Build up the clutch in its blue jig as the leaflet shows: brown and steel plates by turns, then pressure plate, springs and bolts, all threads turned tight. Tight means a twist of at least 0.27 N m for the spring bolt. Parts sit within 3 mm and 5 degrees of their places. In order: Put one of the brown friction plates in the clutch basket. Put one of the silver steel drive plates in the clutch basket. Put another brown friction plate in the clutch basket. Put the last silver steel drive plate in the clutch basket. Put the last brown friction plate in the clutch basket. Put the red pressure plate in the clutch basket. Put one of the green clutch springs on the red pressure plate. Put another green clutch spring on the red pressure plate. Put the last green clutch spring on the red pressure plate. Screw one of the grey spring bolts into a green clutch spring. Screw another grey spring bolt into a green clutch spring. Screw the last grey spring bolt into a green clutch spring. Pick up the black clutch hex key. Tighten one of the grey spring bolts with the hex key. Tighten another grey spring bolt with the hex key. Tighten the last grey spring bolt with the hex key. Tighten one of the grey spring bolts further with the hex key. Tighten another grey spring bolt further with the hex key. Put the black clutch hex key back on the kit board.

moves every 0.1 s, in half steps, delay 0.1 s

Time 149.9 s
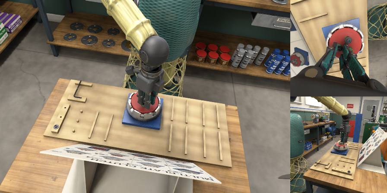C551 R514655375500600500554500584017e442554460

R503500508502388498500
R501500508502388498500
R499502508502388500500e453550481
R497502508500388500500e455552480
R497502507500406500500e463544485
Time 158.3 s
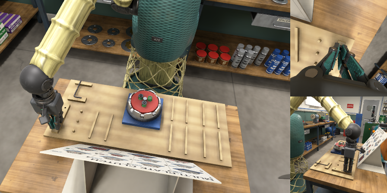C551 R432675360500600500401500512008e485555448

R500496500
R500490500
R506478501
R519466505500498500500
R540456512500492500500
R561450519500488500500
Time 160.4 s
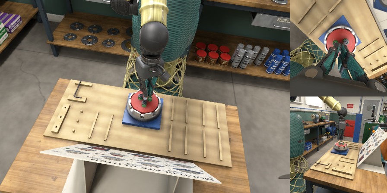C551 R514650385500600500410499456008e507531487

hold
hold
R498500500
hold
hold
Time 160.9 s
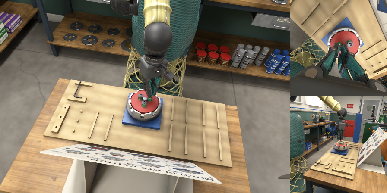C551 R517651385500600500410500456008e507531487

hold
hold
R500500500
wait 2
R500502500
R502504500
R502506500
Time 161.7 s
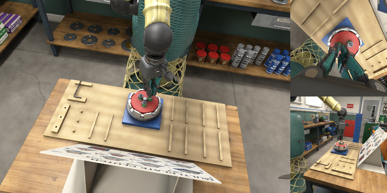C551 R517651385500600500410500456008e507531487

R502508500
R500508500
R500508500
R500508500
R500510500
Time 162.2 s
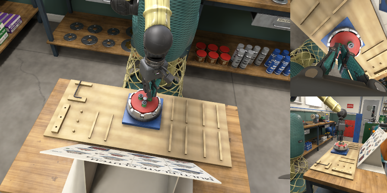C551 R517653385500600500410500456008e508532486

R500508500
R500498500
hold
hold
hold
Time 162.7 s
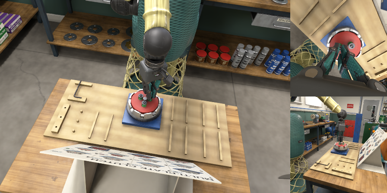C551 R517655385500600500410500456008e508532485

hold
hold
hold
hold
hold
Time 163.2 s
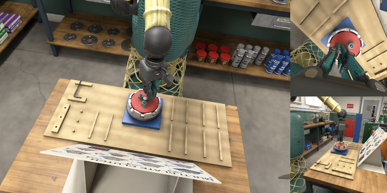C551 R517654385500600500410500456008e508532486

R500502500
R500504500
hold
R502502500
hold
R500502500
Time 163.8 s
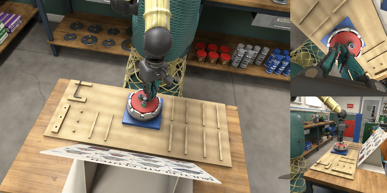C551 R517655385500600500410500456008e508532485

R500502500
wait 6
R498502500
R500502502
R502502502
R504502501
R504502499
R504502497
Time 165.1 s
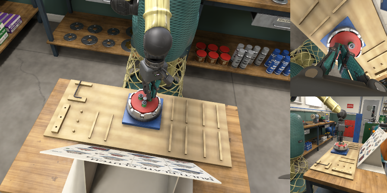C551 R517655385500600500410500456008e508532486

hold
R501502496
hold
R500502498
R500502500
R498502502
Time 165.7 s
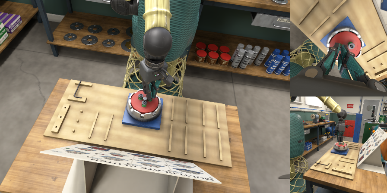C551 R517655385500600500410500456008e508532485

hold
hold
R500502502
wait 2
R500502500
R498502500
R496502503
R494502503
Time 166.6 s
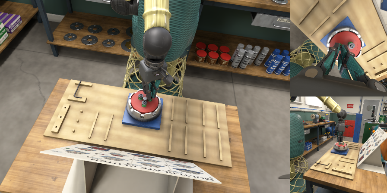C551 R517655385500600500410500456008e508532486

hold
R496502503
R498504500500500500500
R500504500500500498500
R500502500
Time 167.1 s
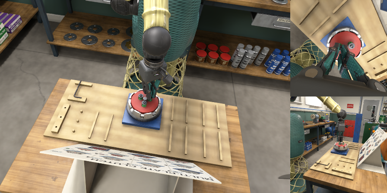C551 R517655385501600499410501456008e507532486

R502500500
R502498500
hold
hold
R502500500
R502502500
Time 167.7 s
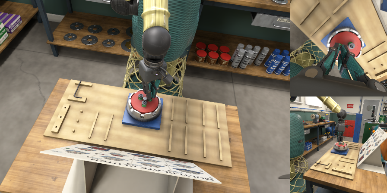C551 R517655385502600499410501456008e507532486

hold
R502502500
hold
R500502500
hold
R502502502
R503502504
R503502506
hold
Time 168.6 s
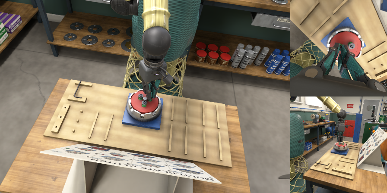C551 R517655385501600499410501456008e507532486

R500500500500500500500
hold
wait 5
R500502502
R500504502
hold
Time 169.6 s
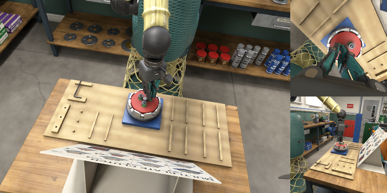C551 R517655385501600498410501456008e508532486

hold
R504502501502536502500e506502497
R506500501502556502500e510504497
R506500499502536502500
hold
hold
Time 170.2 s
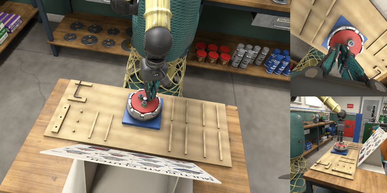C551 R517655385500600500402500480008e509532486

R500500500
hold
hold
hold
R500500500500500500510
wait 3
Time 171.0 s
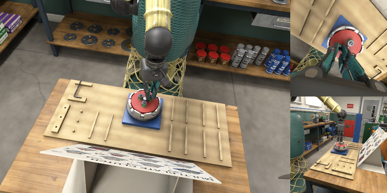C551 R517655385500600500402500480017e509532486

R502498500
R502492500
R502488498500492500500
R498490498500454500500
R495496497500412500500e409492483
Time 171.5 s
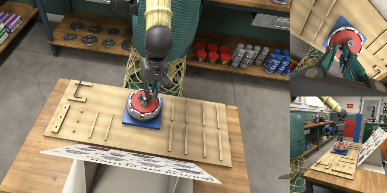C551 R518653385500600500402500478018e509532486

R491500495500390498500
R493500493502388498500
R497500492502388500500e392514469
R499500492500388500500e392520467
R499500492500388498500e396526467
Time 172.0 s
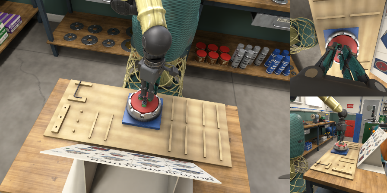C551 R516653384500600500461500408018e482532480

R501500492500388500500e404532466
R505500491500390500500e410538463
R505500491500390500500e414542462
R505502493502388500500e418544462
R507502495502388500500
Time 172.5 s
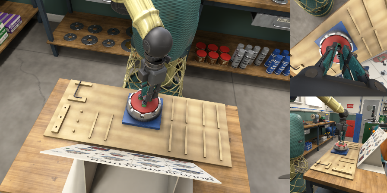C551 R517653382500600500551500414018e457541470

R510500497500388500500e430550464
R510500499500388500500e434554465
R508500501502388498500e440554466
R508502501502390500500e449554467
R510502503500390500500e453554469
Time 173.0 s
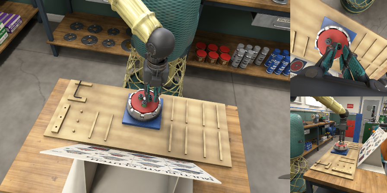C551 R518653381500600500599500512018e439555461

R509500505500388500500e455554472
R507500507500388500500e460552474
R505500507502388500500e462552475
R505502509502388500500e464550477
R503502508500388500500e467550479
